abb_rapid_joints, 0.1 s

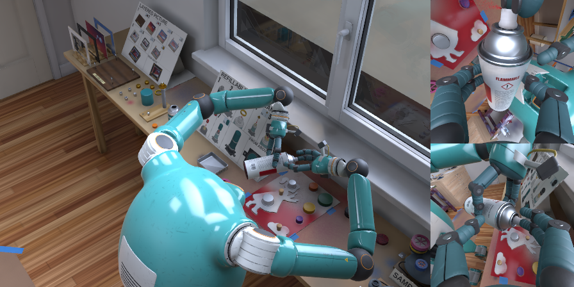R joints 64 42 -32 96 119 -69 48, 446 19 299, -22 90 -37, 97 17 -18, 60, tips 0 -39 145, 12 38 146, -12 38 146. L joints 81 48 -47 88 122 -101 114, 403 76 270, -53 -42 -74, -43 -62 65, 59, tips 0 38 145, 12 -37 147, -12 -38 147. Torso joints 466. Base. Camera -557 -831 1562, 45 58 -68, 78 -62 -1
T_ROB_R: MoveAbsJ [63.8,42.1,-32.0,95.5,118.5,-69.1,48.3], vmax, fine, tool0;
T_ROB_R: g_MoveTo 59.9;
T_ROB_R: Set_thumb [0.0,-39.1,145.5];
T_ROB_R: Set_index [11.5,37.7,146.2];
T_ROB_R: Set_middle [-11.5,38.0,146.2];
T_ROB_L: MoveAbsJ [80.5,47.7,-47.0,87.9,122.2,-101.3,114.5], vmax, fine, tool0;
T_ROB_L: g_MoveTo 58.8;
T_ROB_L: Set_thumb [0.0,38.5,145.4];
T_ROB_L: Set_index [11.5,-36.9,146.5];
T_ROB_L: Set_middle [-11.5,-37.9,147.0];
Set_torso [465.9];
Set_base [0.0,0.0,0.0];

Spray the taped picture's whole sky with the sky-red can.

T_ROB_R: MoveAbsJ [62.0,39.8,-32.0,97.3,118.6,-67.3,46.4], vmax, fine, tool0;
T_ROB_R: g_MoveTo 45.1;
T_ROB_R: Set_thumb [0.0,-39.6,145.4];
T_ROB_R: Set_index [11.5,38.0,146.2];
T_ROB_R: Set_middle [-11.5,11.0,140.6];
T_ROB_L: MoveAbsJ [80.9,49.8,-46.9,90.4,121.5,-101.4,115.9], vmax, fine, tool0;
T_ROB_L: g_MoveTo 43.9;
T_ROB_L: Set_thumb [0.0,3.5,134.4];
T_ROB_L: Set_index [11.5,-8.5,139.4];
T_ROB_L: Set_middle [-11.5,-8.2,139.6];
Set_base [0.0,0.1,0.0];
